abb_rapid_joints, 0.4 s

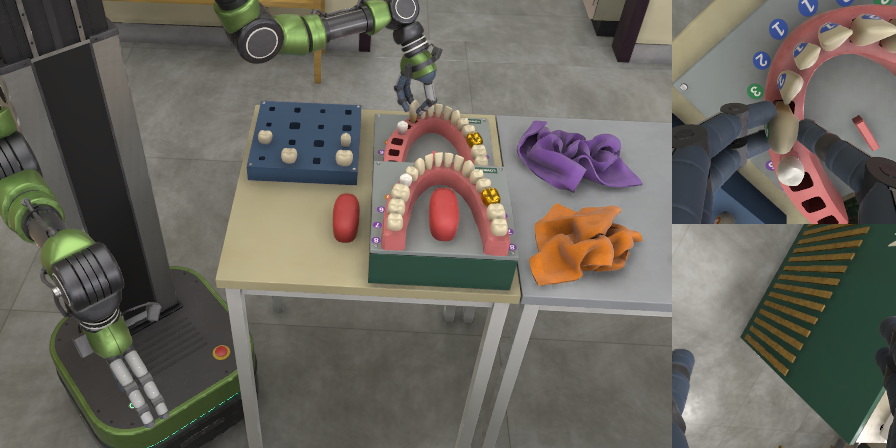R joints 0 15 88 0 -112 0, 617 -220 162, 53 0 -85, 85 0 53, 126, tips 0 -75 146, 12 74 147, -12 74 147. L joints 78 13 77 39 -78 105, 253 686 84, 1 0 -100, 99 12 1, 13, tips 0 16 145, 12 -14 146, -12 -14 146. Torso joints 767. Base. Camera 1276 -369 1153, -55 44 -71, 62 79 1
T_ROB_R: MoveAbsJ [0.1,15.5,88.1,0.1,-111.8,-0.1], vmax, fine, tool0;
T_ROB_R: g_MoveTo 126.1;
T_ROB_R: Set_thumb [0.0,-74.8,145.6];
T_ROB_R: Set_index [11.5,73.6,146.7];
T_ROB_R: Set_middle [-11.5,73.6,146.7];
T_ROB_L: MoveAbsJ [77.7,13.3,77.4,38.7,-78.2,105.2], vmax, fine, tool0;
T_ROB_L: g_MoveTo 13.1;
T_ROB_L: Set_thumb [0.0,16.2,144.6];
T_ROB_L: Set_index [11.5,-14.0,146.5];
T_ROB_L: Set_middle [-11.5,-14.1,145.9];
Set_torso [767.4];
Set_base [0.0,0.0,0.0];

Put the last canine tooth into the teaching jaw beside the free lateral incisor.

T_ROB_R: MoveAbsJ [0.0,15.5,88.1,0.0,-111.8,-0.1], vmax, fine, tool0;
T_ROB_L: MoveAbsJ [77.6,14.1,71.1,39.5,-73.9,101.7], vmax, fine, tool0;
T_ROB_L: g_MoveTo 0.0;
T_ROB_L: Set_thumb [0.0,2.5,138.9];
T_ROB_L: Set_index [11.5,-1.2,141.5];
T_ROB_L: Set_middle [-11.5,-3.2,142.0];
